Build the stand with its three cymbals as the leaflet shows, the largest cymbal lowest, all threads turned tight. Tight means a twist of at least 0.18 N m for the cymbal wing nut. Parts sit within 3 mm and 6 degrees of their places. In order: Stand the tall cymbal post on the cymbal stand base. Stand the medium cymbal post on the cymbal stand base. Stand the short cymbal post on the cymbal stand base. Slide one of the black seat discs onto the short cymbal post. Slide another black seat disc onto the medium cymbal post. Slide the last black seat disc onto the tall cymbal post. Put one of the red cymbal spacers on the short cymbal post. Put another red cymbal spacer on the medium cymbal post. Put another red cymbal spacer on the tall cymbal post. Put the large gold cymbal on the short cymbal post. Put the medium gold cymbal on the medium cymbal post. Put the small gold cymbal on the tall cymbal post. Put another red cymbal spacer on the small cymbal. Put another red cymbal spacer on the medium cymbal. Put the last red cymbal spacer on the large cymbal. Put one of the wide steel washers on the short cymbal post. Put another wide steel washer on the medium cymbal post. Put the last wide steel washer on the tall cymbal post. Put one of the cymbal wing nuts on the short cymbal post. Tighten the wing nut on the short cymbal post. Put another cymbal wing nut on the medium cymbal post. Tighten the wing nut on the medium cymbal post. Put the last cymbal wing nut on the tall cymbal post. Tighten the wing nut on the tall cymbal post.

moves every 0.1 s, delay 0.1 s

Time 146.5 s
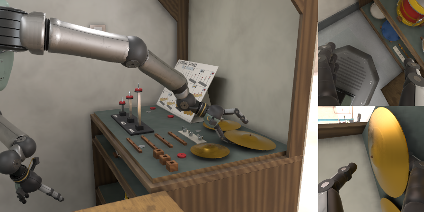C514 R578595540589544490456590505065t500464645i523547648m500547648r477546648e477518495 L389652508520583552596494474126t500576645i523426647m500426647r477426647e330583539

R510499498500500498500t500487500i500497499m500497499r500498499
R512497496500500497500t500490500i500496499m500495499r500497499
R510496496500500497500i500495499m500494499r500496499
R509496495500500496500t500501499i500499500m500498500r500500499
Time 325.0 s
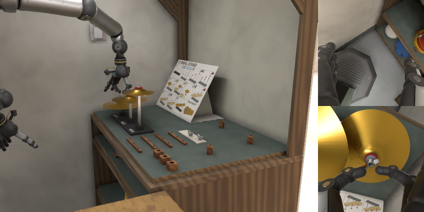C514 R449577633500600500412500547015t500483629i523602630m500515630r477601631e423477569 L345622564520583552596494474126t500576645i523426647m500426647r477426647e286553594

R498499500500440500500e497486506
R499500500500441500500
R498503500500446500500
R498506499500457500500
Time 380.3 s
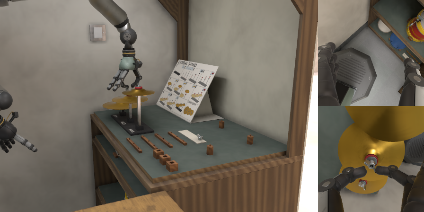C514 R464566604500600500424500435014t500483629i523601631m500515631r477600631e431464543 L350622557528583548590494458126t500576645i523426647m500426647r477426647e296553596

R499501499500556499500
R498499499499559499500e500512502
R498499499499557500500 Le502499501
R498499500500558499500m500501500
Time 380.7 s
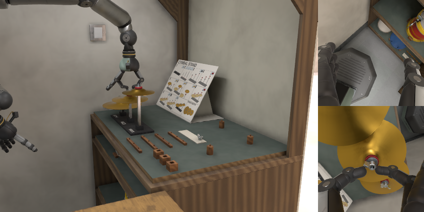C514 R464566604500600500401500511014t500483629i523601631m500515631r477600631e431469542 L350622557528583548590494458126t500576645i523426647m500426647r477426647e296553596

R498499500500559499500
R498499500500559499500
R499499500500558499500
R498499500500557499500e498503502
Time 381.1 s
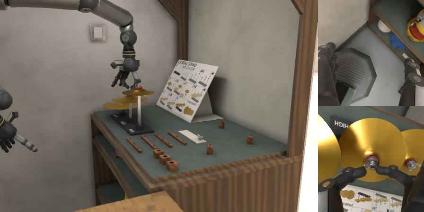C514 R464566604500600500445500584015t500483629i523601631m500516630r477600631e432474541 L350622557528583548591494458126t500576645i523426647m500426647r477426647e296553596

R498499500500557500500
R498499500501558499500m500499500e500500501
R499499500500558499500e499498502 Le501500501
R499499500500557499500
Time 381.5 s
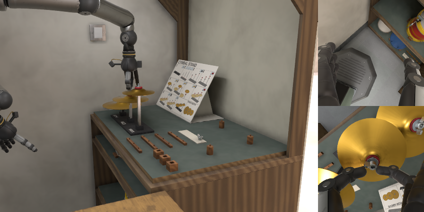C514 R464566604500600500527500596015t500483629i523601630m500516631r477600631e432474541 L350622557528583548590494458126t500576645i523426647m500426647r477426647e297552596

R498499500500557500500e498502503
R498499499500551500500
R498499499500530499500
R498499499500510499500m500499500
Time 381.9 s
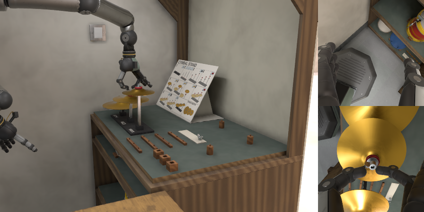C514 R464566604500600500587500550015t500483629i523601630m500516630r477600631e432475541 L350622557528583548590494458126t500576645i523426647m500426647r477426647e296553596

hold
R499499500500500500500
hold
R498499500
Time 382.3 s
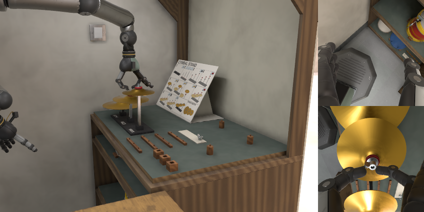C514 R464566604500600500588500547015t500483629i523601630m500515631r477600631e432475541 L350622557528583548590494458126t500576645i523426647m500426647r477426647e296553596

R498498500500494500500e498496502
R498495500500473500500
R498492500500451500500e500486503
R498492500500441501500e500483504
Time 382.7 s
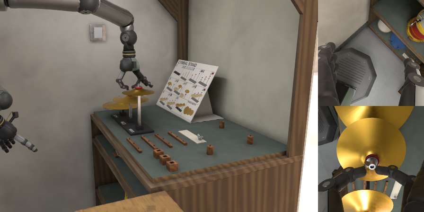C514 R464566604500600500573500569014t500483629i523601630m500515631r477600631e432471541 L350622557528583548590494458126t500576645i523426647m500426647r477426647e296553596

R498493500500440501500m500501500e498484504 Le502499501
R498495499500441501500e499487504
R499496500500440500500
R499500499500439500500
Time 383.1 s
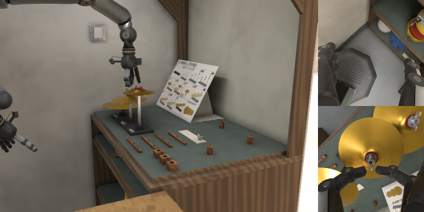C514 R464563604500600500491500600015t500483629i523601630m500516631r477601631e431465542 L350622557528583548591494458126t500576645i523426647m500426647r477426647e297553596

R499499500500441501500
R498499501500441501500
R498499501500440500500e495486507
R498498500500441500500
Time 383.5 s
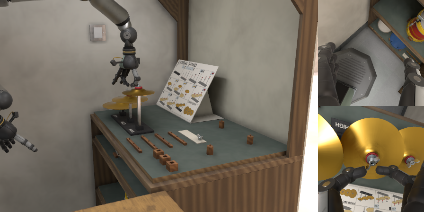C514 R464564604500600500417500556015t500483629i523601630m500516631r477601631e430460544 L350622557528583548591494458126t500576645i523426647m500426647r477426647e296553596

R498498499500442500500e497493504
R498499500500443500500e500501500
R499500499500444500500e500503501
R499503499500448500500e500507502
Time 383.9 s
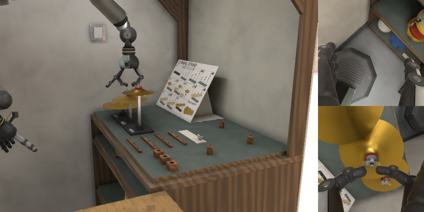C514 R463564604500600500404500473015t500483629i523601630m500516631r477601631e429458544 L350622557528583548590494458126t500576645i523426647m500426647r477426647e296553596

R499506500500455500500e502514500
R498507500500488500500e502523500
R498504500500524500500e502521499
R498502499500548500500
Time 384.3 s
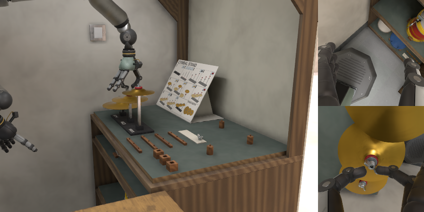C514 R463566604500600500421500439015t500483629i523601630m500516631r477601631e431464543 L350622557528583548591494458126t500576645i523426647m500426647r477426647e296553596

R498500499500557499500
R498499499500558499500
R498499500500558500500m500499500e499509502
R498499500500558500500
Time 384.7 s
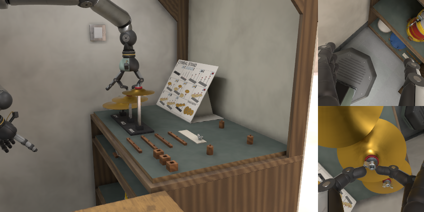C514 R464567604500600500402500517015t500483629i523601630m500516631r477601631e432469541 L350622557528583548590494458126t500576645i523426647m500426647r477426647e296553596

R499499500500559499500
R499499499500559499500
R498499499500558500500
R498499500500558500500e499505505
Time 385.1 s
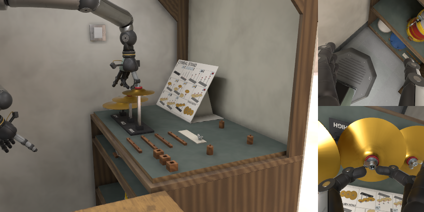C514 R464567604500600500450500587015t500483629i523601630m500516631r477601631e432474540 L350622557528583548590494458126t500576645i523426647m500426647r477426647e296553596

R498499500500557499500e499500504
R498498500500557499500e499500503
R498499500500557500500m500498499e499500503 Le500501500
R499499500500558500500
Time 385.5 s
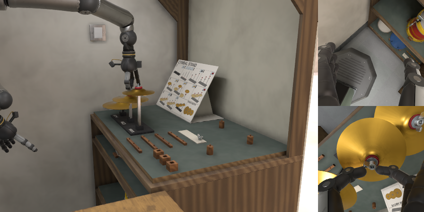C514 R463567604500600500534500594016t500483629i523601630m500516631r477601631e432474541 L350622557528583548590494458126t500576645i523426647m500426647r477426647e297552596

R499498499500556499500e500502503
R498498499500546499500
R498498500500524499500
R498499500500508500500t500500499
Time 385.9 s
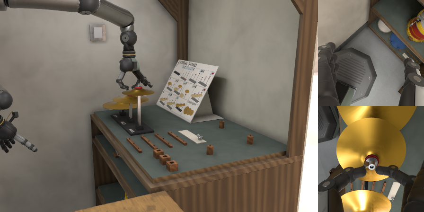C514 R464567604500600500587500548015t500483629i523601630m500516631r477601631e432475541 L350622557528583548591494458126t500576645i523426647m500426647r477426647e296553596

hold
hold
R498496500500474500500t500501499e498490502
R498493499500449500500e499482502
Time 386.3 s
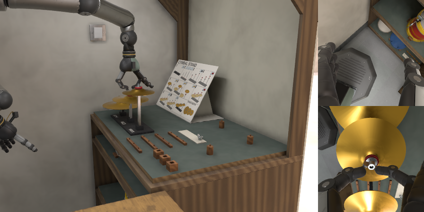C514 R464567604500600500587500550015t500482629i523601630m500515630r477601631e432473541 L350622557528583548590494458126t500576645i523426647m500426647r477426647e296553596

R498491499500441500500t500501500m500501500
R498492499500440501500
R498495500500440501500
R499497501500439500500
